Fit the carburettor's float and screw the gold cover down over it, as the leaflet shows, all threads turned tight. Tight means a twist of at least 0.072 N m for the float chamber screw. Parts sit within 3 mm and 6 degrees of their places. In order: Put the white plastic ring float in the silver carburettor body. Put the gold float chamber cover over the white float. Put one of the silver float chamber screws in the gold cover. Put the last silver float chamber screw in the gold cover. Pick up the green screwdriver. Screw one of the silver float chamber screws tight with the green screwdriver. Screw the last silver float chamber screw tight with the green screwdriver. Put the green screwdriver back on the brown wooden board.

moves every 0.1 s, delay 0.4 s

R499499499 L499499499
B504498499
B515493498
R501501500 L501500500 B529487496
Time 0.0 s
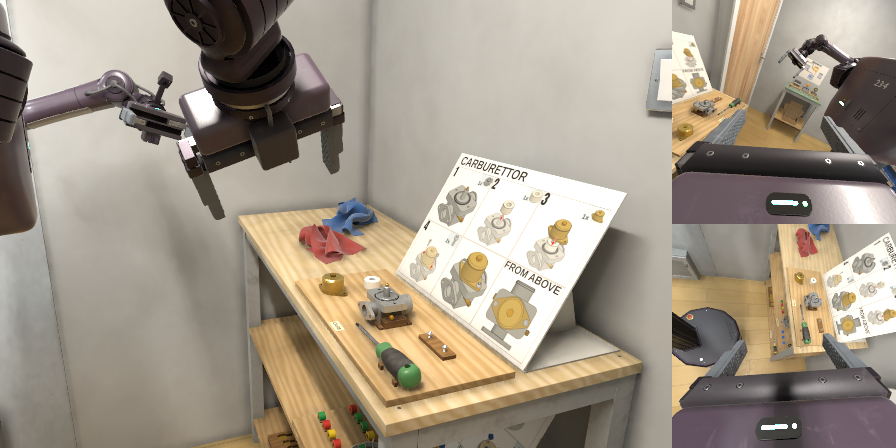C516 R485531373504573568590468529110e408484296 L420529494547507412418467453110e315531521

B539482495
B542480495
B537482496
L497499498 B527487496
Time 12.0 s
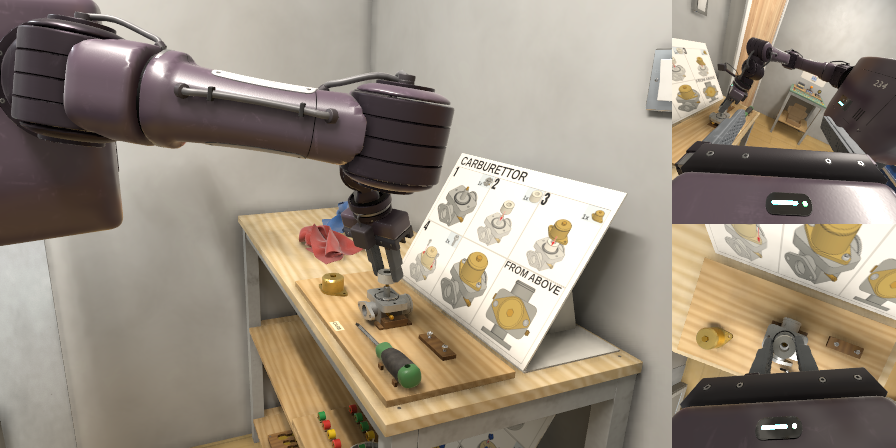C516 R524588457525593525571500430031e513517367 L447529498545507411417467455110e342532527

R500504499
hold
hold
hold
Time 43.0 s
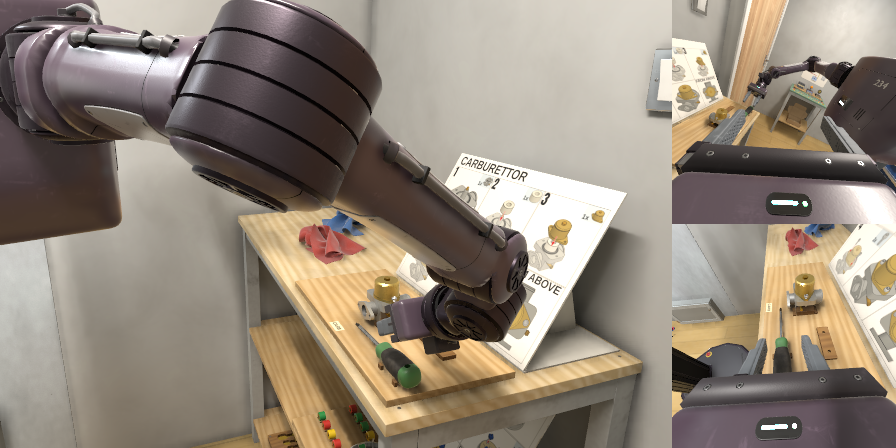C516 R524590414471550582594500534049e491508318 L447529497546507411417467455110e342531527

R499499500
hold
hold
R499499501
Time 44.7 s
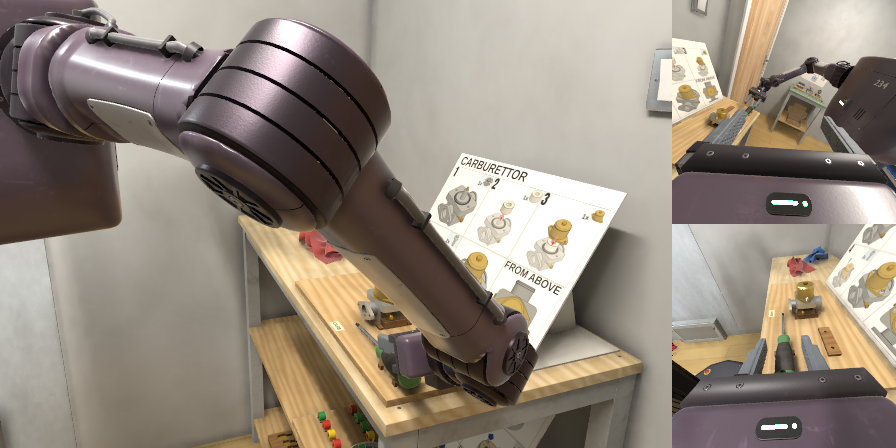C516 R524594412468533589594500533049e493512320 L447529497545507411417467455110e342531527

hold
hold
hold
R500500500500500500460
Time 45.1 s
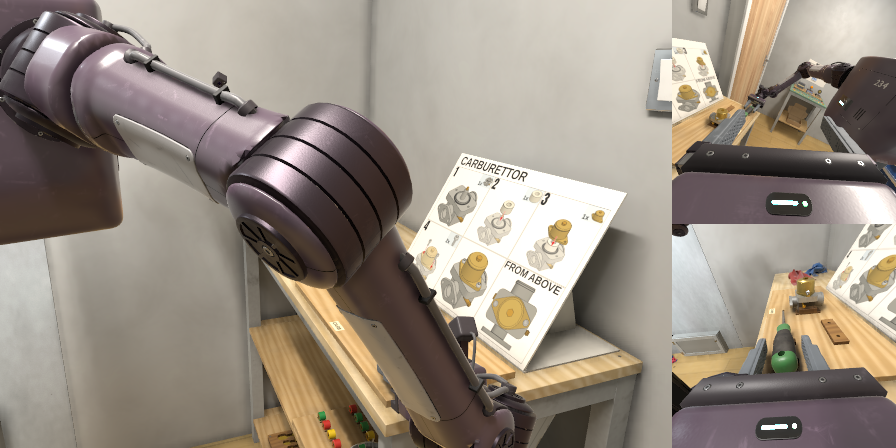C516 R523602411467520592594500533049e496523326 L448529497546507411417467455110e342531527

R499500500500500500460
R499499500500500500460
hold
hold
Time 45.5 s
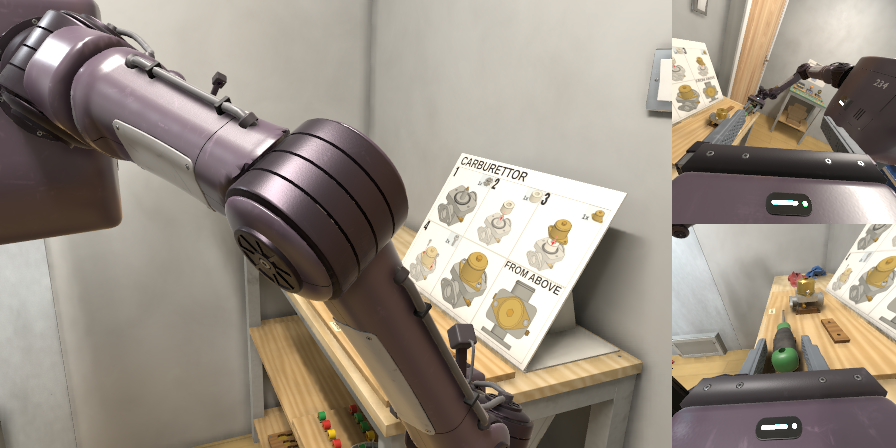C516 R523603411467518593594500533049e496524327 L447529497545507411417467455110e342531527

R499499500500500500465
hold
hold
hold
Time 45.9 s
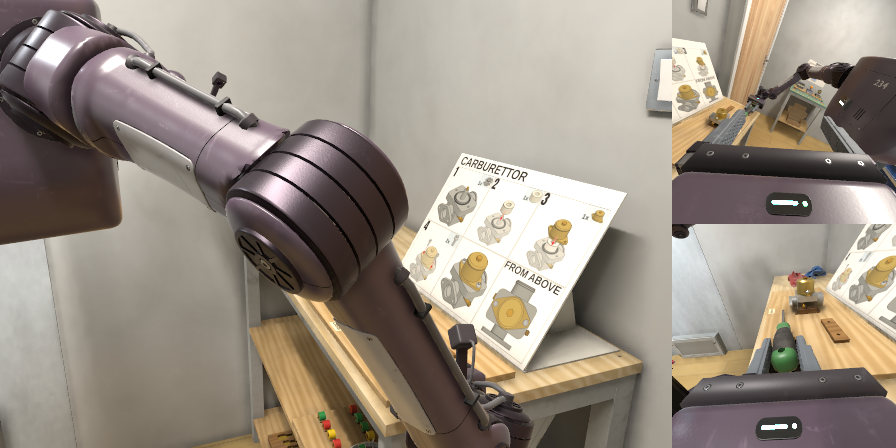C516 R523603411467518593594500533033e496524327 L447529497545507411417467455110e342531527

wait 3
R499492500499500500500
R499484500498500499500
R499476500497500498500
R498472500496500499500
R498477500497500499500
R499485500498499499500
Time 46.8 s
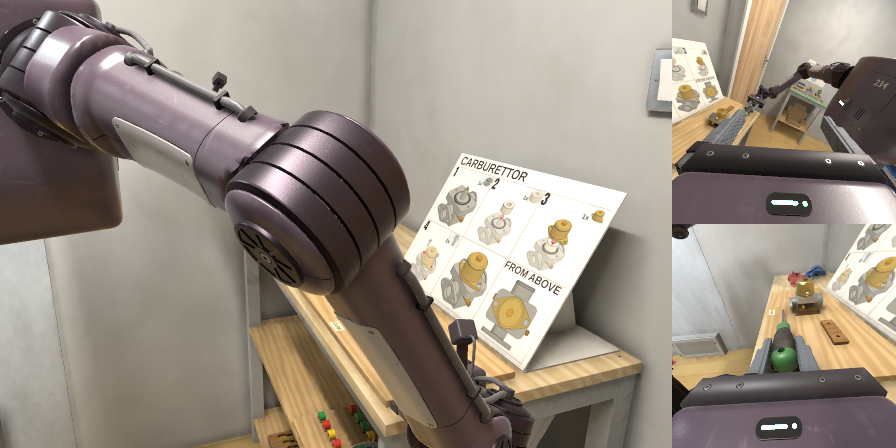C516 R523601411468519593594500533032e496523326 L447529497545507411417467455110e342531527

R499492500
R499497500500500500500
hold
hold
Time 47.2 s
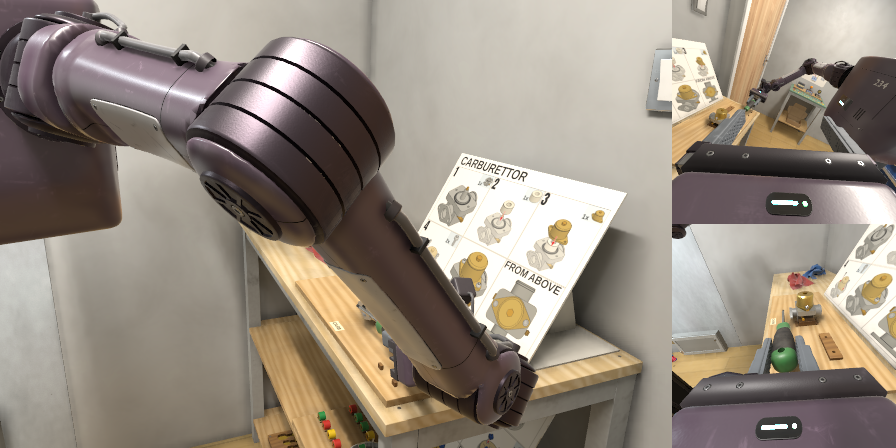C516 R523592411468524592595500533032e493513320 L447529497545507411417467455110e342531527

R499493500499500499500
R499485502496500499500
R499477505491501497500
R498471507487501495500
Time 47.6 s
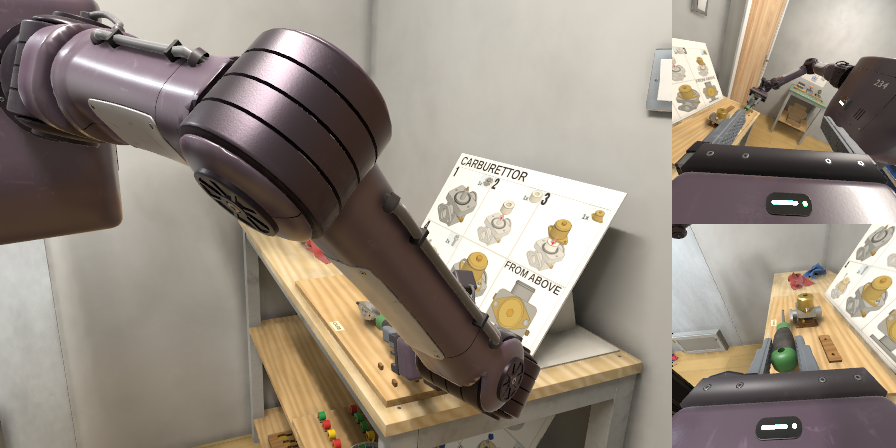C516 R523590412468525591594500533032e492512319 L447529497545507411417467455110e343531527

R496464511482500494500
R495456518476500492500
R493451524471501491500
R492451530469501490500
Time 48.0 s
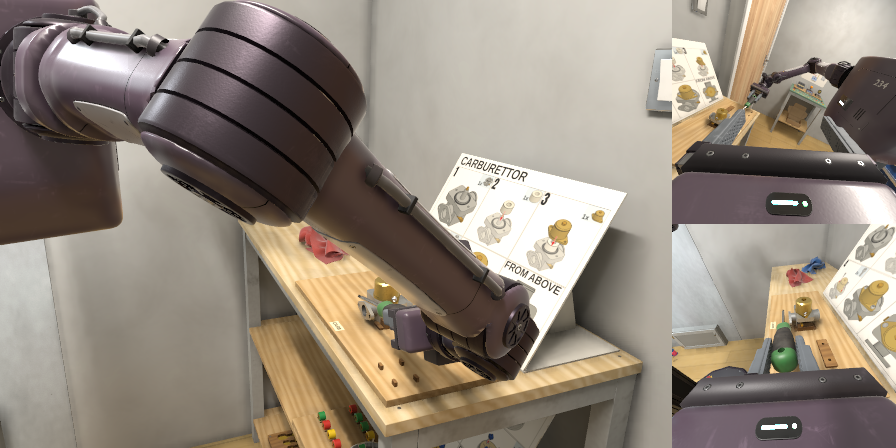C516 R523583413470535589595500532032e488509315 L447529497545507411417467455110e342531527

R492455534469501490500
R493463537471502491500e548465565
R494470539473503492500e541456577
R494476540476503493500e528451583
